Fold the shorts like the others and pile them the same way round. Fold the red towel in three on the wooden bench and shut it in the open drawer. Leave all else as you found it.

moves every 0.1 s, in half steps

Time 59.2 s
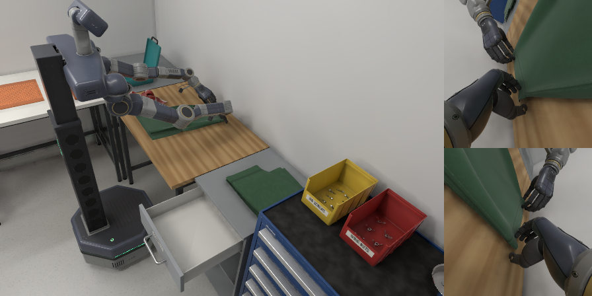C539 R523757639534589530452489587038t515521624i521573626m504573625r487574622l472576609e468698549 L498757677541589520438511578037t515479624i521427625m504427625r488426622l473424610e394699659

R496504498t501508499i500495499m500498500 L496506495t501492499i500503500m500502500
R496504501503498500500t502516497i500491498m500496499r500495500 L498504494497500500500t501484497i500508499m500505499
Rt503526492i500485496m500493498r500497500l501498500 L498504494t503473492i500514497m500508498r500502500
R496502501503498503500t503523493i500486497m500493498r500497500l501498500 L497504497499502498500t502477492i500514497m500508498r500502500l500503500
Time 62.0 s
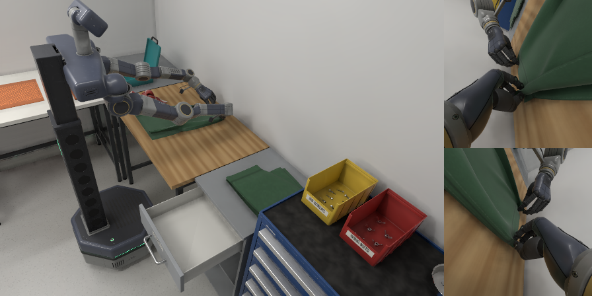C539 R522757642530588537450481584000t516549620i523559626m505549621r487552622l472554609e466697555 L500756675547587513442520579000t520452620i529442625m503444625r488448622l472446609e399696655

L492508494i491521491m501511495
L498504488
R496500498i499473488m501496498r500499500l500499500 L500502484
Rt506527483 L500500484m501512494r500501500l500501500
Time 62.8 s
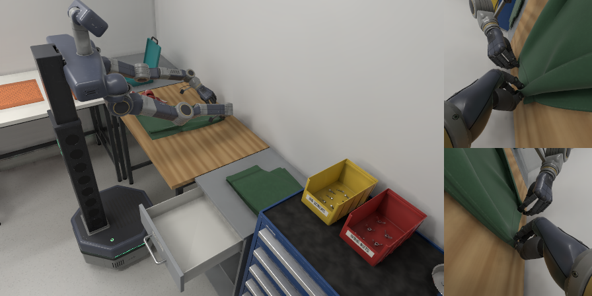C539 R522757642530588537450481584000t515549620i522559626m505549622r487550622l472552609e466697554 L501756672545588513441518579000t518450620i529443625m503445625r488449622l472447609e397698656

L495494497498490504500t497512503i492500499m501495500r500492500l502494500
L494494499498488504500t498520504i496497499m500492500r500492499l500491500
L493494498497490505500t499523505i497497499m500492500r500491500l500493500
L493494498497490505500t500519502i498492500m500491500r500490500l500490500e496494508
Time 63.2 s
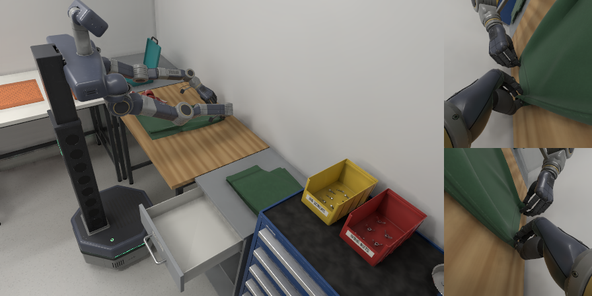C539 R522757642530588537450481584000t515549620i522559626m505549622r487550622l472552609e466697554 L501755671541590515435518574013t515466624i521439625m504438625r488441621l472439609e394700658

L494496499498490507500t500509501i499493500r500491501l500492500
L494494499499490506500t500506500i500492500m500493500r500491500l500491500
L494494499498490504500t500504500i501494500m500494500r500493500l500492500
L494496499497490505500t500506500i501493500m500493500r500493500l500492500
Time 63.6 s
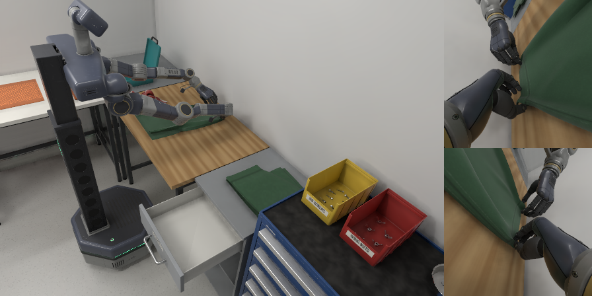C539 R522757642529588537450481584000t515549620i522559626m505549622r487550622l472552609e466697554 L500754672536592516429516568033t515477624i521430625m504429625r488429622l473428610e392700660

L494496499497488505500
L496494498494484505500
L496496498494482505500
L497496500494482505500
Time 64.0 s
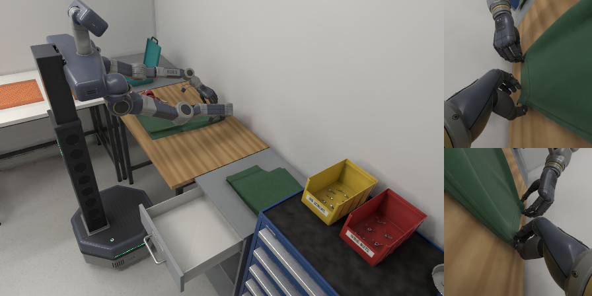C539 R522757642529588537450481584000t515549620i522559626m505549622r487550622l472552609e466697554 L499754672530594516421515559042t515481624i521425625m504425625r488425622l473423610e391700661

L496496501492482506500
L497494500492482506500
L497496500495484504500
hold
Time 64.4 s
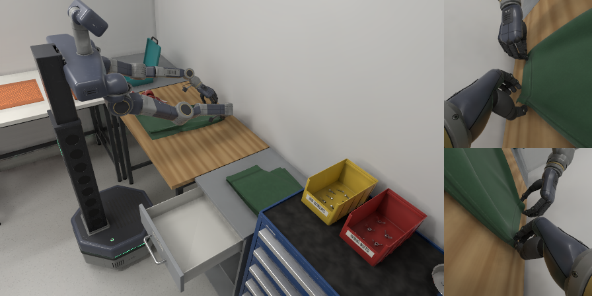C539 R522757642529588537450481584000t515549620i522559626m505549622r487550622l472552609e466697554 L499753672524596515413514547042t515482624i521425625m504425625r488425622l473423610e390699662

R495500497
L499498498
hold
hold
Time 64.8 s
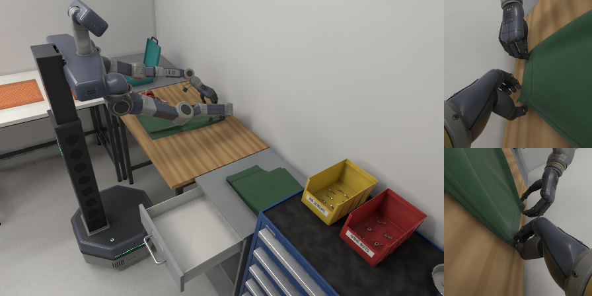C539 R522757642530588537450481584000t515549620i522559626m505549622r487550622l472552609e466697554 L499753672524596515413514547042t515482624i521425625m504425625r488425622l473423610e390699662

hold
L496498498
L494498499
L493500501
hold
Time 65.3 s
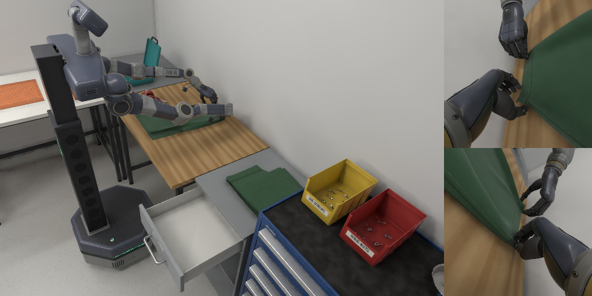C539 R522757642530588537450481584000t515549620i522559626m505549622r487550622l472552609e466697554 L498753673524596515413514547042t515482624i521425625m504425625r488425622l473423610e389700663

L497498500
hold
hold
L491500502497500503500
L487502506494500505500
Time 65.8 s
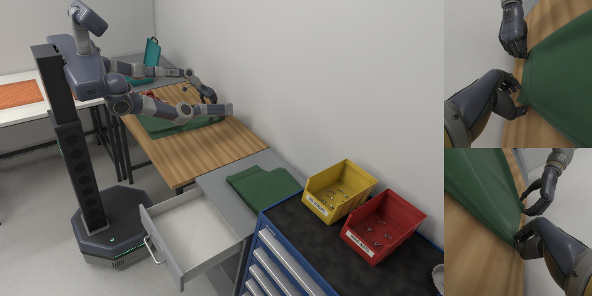C539 R522757642530588537450481584000t515549620i522559626m505549622r487550622l472552609e466697554 L498754673523596514413514547042t515482624i521425625m504425625r488425622l473423610e390700663

L487512506
L491522502
L493522501
L494512499
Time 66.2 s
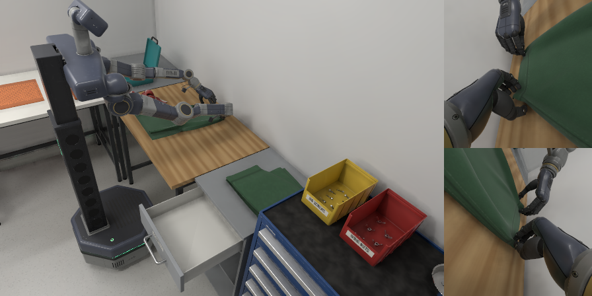C539 R522757642530588537450481584000t515549620i522559626m505549622r487550622l472552609e466697554 L496757674522597513413514547042t515481624i521425625m504425625r488425622l473423610e390701662

hold
Lt501499500i500502500m500502500r500501500l500501500
L499506498t501496500i500501500m500501500r500505500l500505500
L499506498499500498500t501490499i499503500m500502500
L500506497t502482497i499507499m500503499
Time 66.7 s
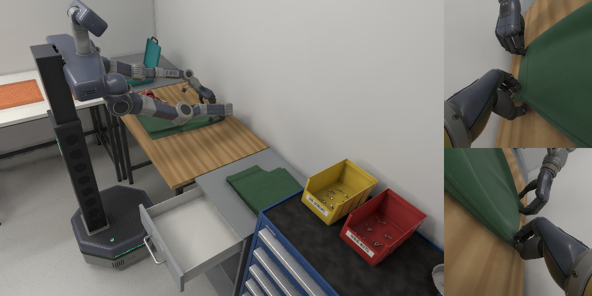C539 R522757642530588537450481584000t515549620i522559626m505549622r487550622l472552609e466697554 L496757674522597513412513546038t514479624i521426625m504426625r488429622l472427610e390701662

L502506496497500497500t503478495i499510499m500505499
L502504496t503479494i500512498m500507499r500503500l500503500
L499502498500502497500i500511498m500507499r500504500l500504500
L499502498499502496500t500494498r500505500l500505500
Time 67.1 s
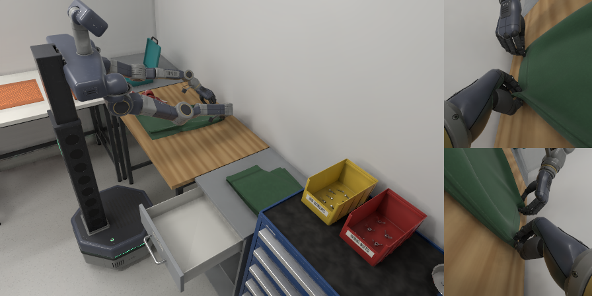C539 R522757642529588537450481584000t515549620i522559626m505549622r487550622l472552609e466697554 L497758674524596511413516547006t517455619i520436624m504433624r488432622l472430610e390701661

L499502498t499501501i500504499m500503500r500505500l500505500
L499502498499500498500t499503502i500502500r500504500l500504500
L499502498497500497500i500502500r500503500l500503500
L499502498499500496500i500502500m500501500r500502500l500502500
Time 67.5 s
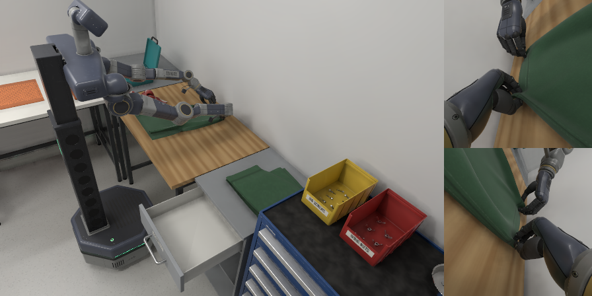C539 R522757642529588537450481584000t515549620i522559626m505549622r487550622l472552609e466697554 L498758673526596510414519547006t516458620i520438624m504436624r488437622l472435610e390702661

L499502498499500496500t500499500i500503500m500502500r500502500l500502500
L500502497499502496500t501495499i500504499m500503500
L502502499498502494500t501493498i500505499m500503500r500502500l500502500
L499502498498502494500t501488495i500508498m500504499
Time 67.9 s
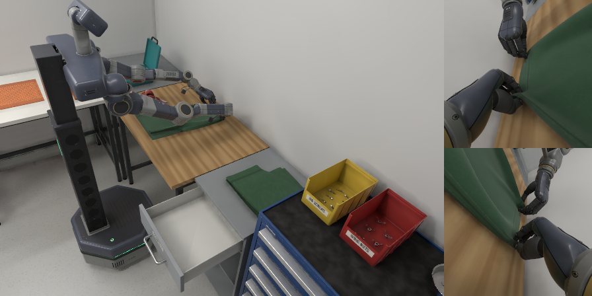C539 R522757642530588537450481584000t515549620i522559626m505549622r487550622l472552609e466697554 L498758673530595508415523547003t516457621i520440624m504438624r488439622l472437610e390703660

L499502498498502494500t502486494i500509498m500505499r500502500l500502500
L500502497498502494500t502484492i500511496m500505498
L500502497498500494500t502481491i500513495m501506498r500502500l500502500
L500502497496500495500t502480490i499514495m501506498r500502500
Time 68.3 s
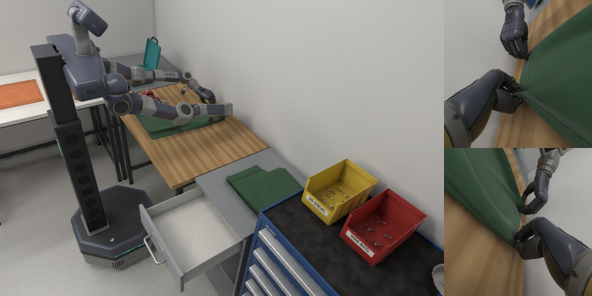C539 R522757642530588537450481584000t515549620i522559626m505549622r487550622l472552609e466697554 L499758673534594506417528548000t517455620i521441624m504440624r488441622l472439610e389705659

L500502497t503477488i499516494m501507497
L502502496t503474485i499518493m500509497r500502500l500502500
L502502496t504473484i499519492m500509496
L502502496t504473484i499520492m500510496
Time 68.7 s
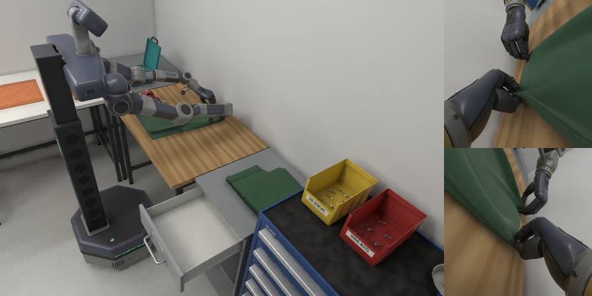C539 R522757642530588537450481584000t515549620i522559626m505549622r487550622l472552609e466697554 L499758673535593504417529548000t517455621i521440624m504441624r488443622l472441610e390704659

L502504496t504472484r500501500l501501500
hold
L499502498i501521492m501510496r500501500l500501500
Lt504472483i501521491r500501500l500501500
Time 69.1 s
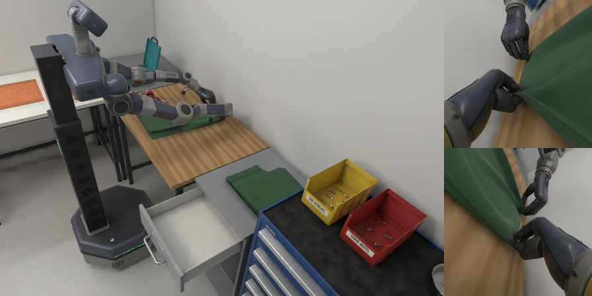C539 R522757642530588537450481584000t515549620i522559626m505549622r487550622l472552609e466697554 L500758673535593504417529547000t517454621i521440625m504441625r488445622l473442610e390704658

Li499522491r500501500l500501500
Lt502472483m500509496r500502500l500502500
hold
Li500523490
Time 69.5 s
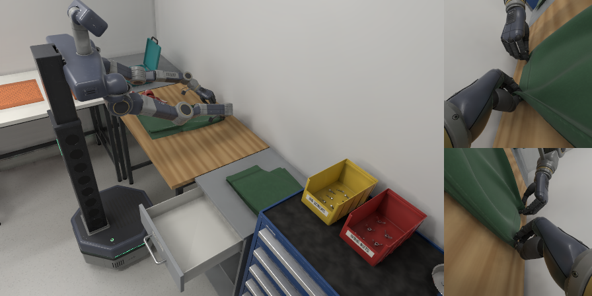C539 R522757642530588537450481584000t515549620i522559626m505549622r487550622l472552609e466697554 L500758672535593504417529547000t515452620i519439625m503445623r488446622l472444610e390704658

Li502524490
hold
Lt503473484m501508497r500501500l500501500
hold
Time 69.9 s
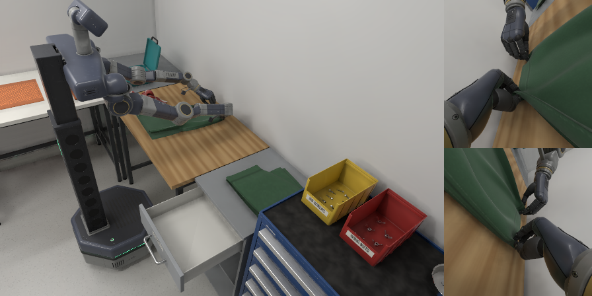C539 R522757642529588537450481584000t515549620i522559626m505549622r487550622l472552609e466697554 L500758672535593504417529548000t515451620i515438626m503446623r488447622l472445610e390704658

hold
Lt505473483i504527489r500501500
R493496495 L495496497501500502500m502508496
R488486492498502501500 L491488492503502503500l500501500
R485478489e515506459 L485482489m501508496
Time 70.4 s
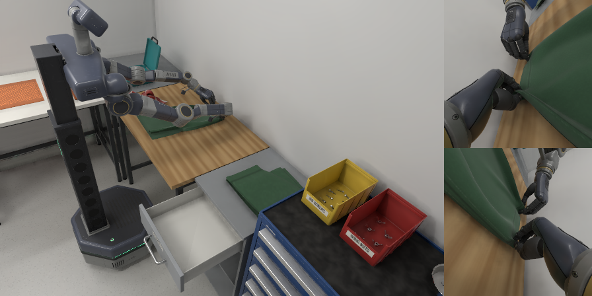C539 R521757642529588536450482585000t515549620i522559626m505549622r487550622l472552609e467698551 L499757672534594505417528548000t519450620i521438626m504447624r488448622l472446610e389705659

R483474488498504504500 L483476488501502502500t501476486i499526490m501506497e481496521
R483474488 L483474488503504503500t500483491i499521492m500504498e485490520
R484474490498504504500 L484472490t499490495i500517494m500502499
R484476490 L484476490500502503500t499492497i501516495m500501500r500501500
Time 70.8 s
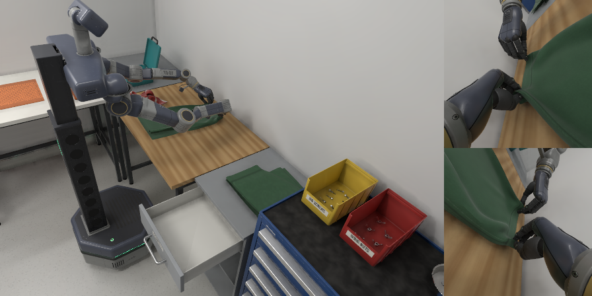C539 R518752639528590534453481586000t515549620i522559626m505549622r487550622l472552609e470699542 L496752670533594506417526550000t519450621i521438627m504448624r488448622l472447610e384704664

R484476490497502503500 L485478492500502503500
R484478490497504503500 L485476492503504503500t498491496
R484476490498504504500 L484476490l500501500
R484476490 L484476490501502502500
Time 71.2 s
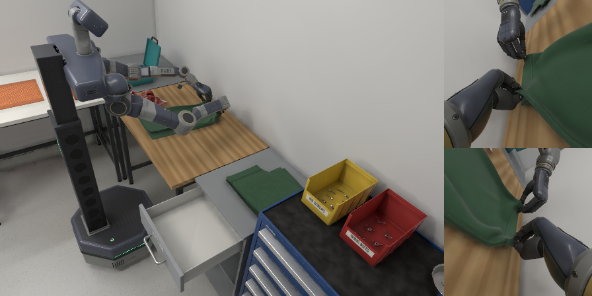C539 R515747638527591532456482588000t515549620i522559626m505549622r487550622l472552609e471698537 L493748668531595506418524552000t519451621i522438627m504447624r488449622l472447610e381703667

R485476489497502503500 L484476490500502503500
R488482492 L488480492500502503500
R493490495500502503500
hold
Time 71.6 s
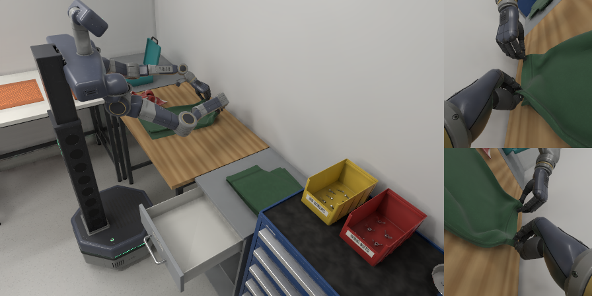C539 R513743636526592531457482589000t515549620i522559626m505549622r487550622l472552609e472697533 L491744667530595506418522553000t519451621i522438627m504447624r488449622l472448610e380703668

R497498500500500500500
hold
hold
hold
hold
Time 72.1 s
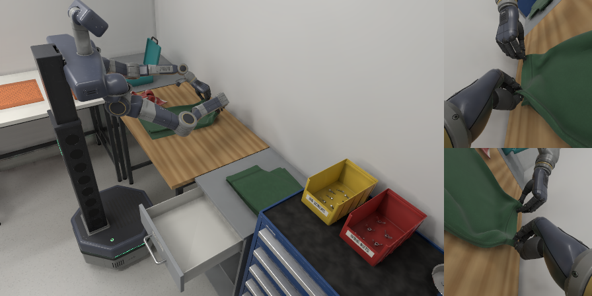C539 R513743636526592531457482589000t515549620i522559626m505549622r487550622l472552609e472697534 L491744667530595506418522553000t519451621i522438627m504447624r488449622l472448610e380703668

R496498498
hold
R497498500
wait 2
R500504500 L500512497501500502500
R504512502502498499500 L503526497501498502500
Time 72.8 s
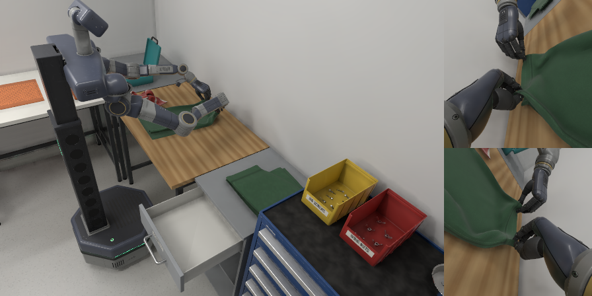C539 R513744636526592531457482589000t515549620i522559626m505549622r487550622l472552609e472697534 L491745667529595506418522553000t519451621i522438627m504447624r488449622l472448610e380703668

R505518503 L506530498500498503500
R505518503500498497500 L506528498500498503500
R505516503 L503524497500498503500
R507514502500498497500 L502522499500496503500
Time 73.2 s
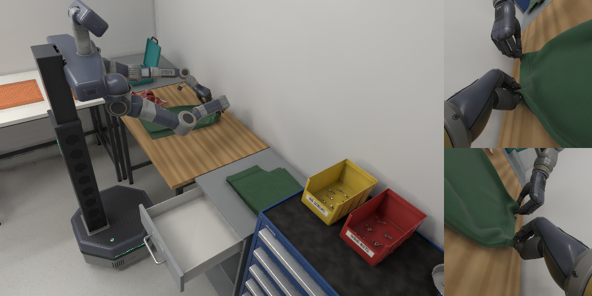C539 R515748638526591531456483588000t515549620i522559626m505549622r487550622l472552609e471699537 L493752667527596506417520552000t519451621i522438627m504447624r488449622l472448610e383704665

R504514502 L502518499501496504500
R504516502502498499500 L502514499
R507516502 L502508499500498503500
R505514503500498497500 L500506497t498491496
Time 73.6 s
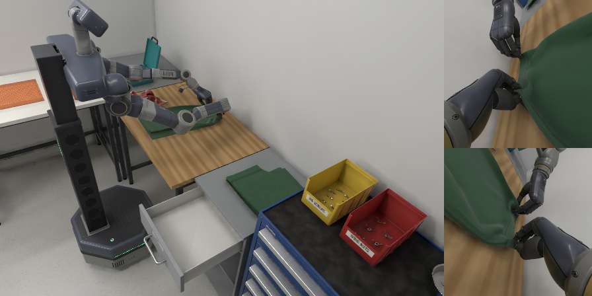C539 R516752638527591532454482587000t515549620i522559626m505549622r487550622l472552609e470700541 L494755667524597507415518550000t519451621i522438627m504447624r488449622l472448610e385704664

R501508502 Lt497496498i499513495m500500499r500498500l500498500
R500500500502500499500 Lt496506501i499508497m500497500r500495500l500495500
R497498500 Lt496513503i499504498m500495501r500492500l500493500
Lt496513504m500495502
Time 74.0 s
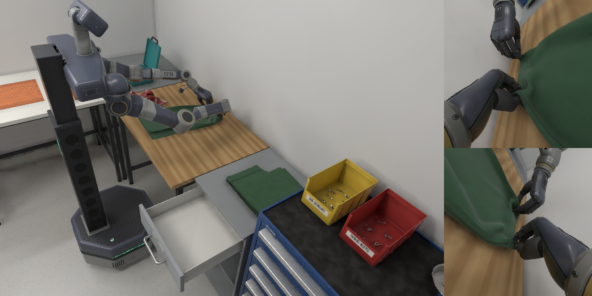C539 R517753639528590533454482587000t515549620i522559626m505549622r487550622l472552609e469700542 L494756667524597507415518550000t517457622i521440626m504445624r488445622l472443610e385704664

Lt497511502i500502499m500496501l500496500
Lt499508501i500497500m500495500r500495500l500494500
L496496498
Li500496501m500497500
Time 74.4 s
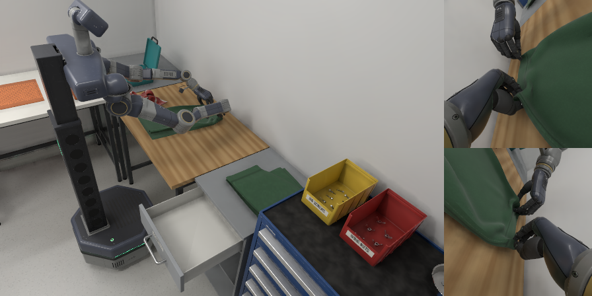C539 R517753639528590533454482587000t515549620i522559626m505549622r487550622l472552609e469700542 L494756667524597507415518550014t515468625i521440625m504439625r488438622l472436610e385704664

L494496499t500504499i500494500m500495500r500495500l500495500
L494496499t500503499i500496500m500497500r500497500l500497500
L494496499t500507500i500493500m500493500r500493500l500493500
L496494501500498503500
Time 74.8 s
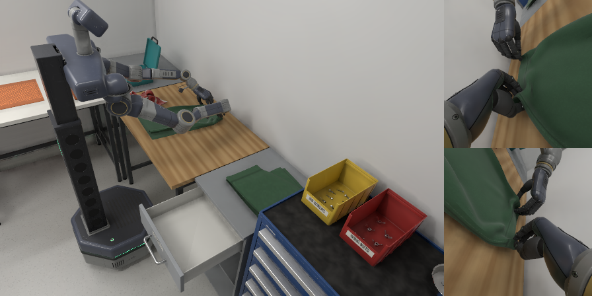C539 R517753639528590533454482587000t515549620i522559626m505549622r487550622l472552609e469700542 L493755667524597507415518550022t515472624i521435625m504435625r488434622l472432610e384704664

L497484500498492504500
L500476500498484504500e499482511
L498474501498480504500
L500476503498480507500
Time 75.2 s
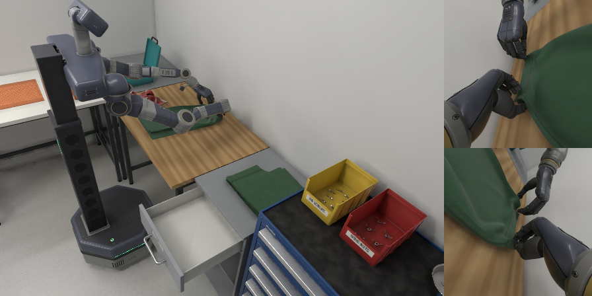C539 R517753639528590533454482587000t515549620i522559626m505549622r487550622l472552609e469700542 L493751668520598508410515540031t514476625i521430625m504430625r488430622l472428610e383701667

L501486502497476505500
L503494500495472504500
L503498500494470505500
L503498500494470505500
